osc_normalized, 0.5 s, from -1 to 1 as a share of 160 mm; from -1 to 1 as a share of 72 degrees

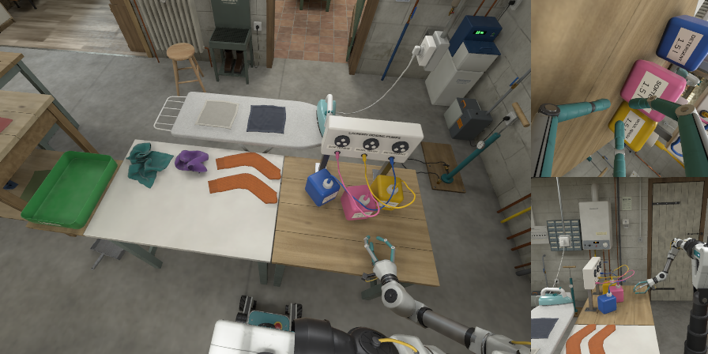R 460 -407 70, 87 5 -48, 48 2 87, 31, tips 0 -22 200, 19 11 199, -19 11 199. Base. Camera 43 -2 1151, 53 9 -85, 15 -99 -1

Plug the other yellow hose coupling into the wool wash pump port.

[0.291, 0.187, -0.062, 0.000, -0.030, 0.032, 0.64, 0.000, 0.000, 0.000, 0.000, 0.000, 0.000, 0.000, 0.000, 0.000, 0.000, 0.000, 0.000]
